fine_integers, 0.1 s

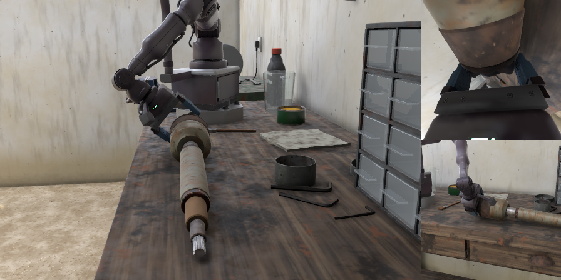R 124 -406 949, 62 45 -65, -59 -28 -76, 85. Camera 626 -1290 1169, -42 87 -25, 90 43 -2
12383,-40577,94944,-19952,11691,-4329,8500

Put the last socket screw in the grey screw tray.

12562,-40759,94758,-20010,11740,-4275,9400
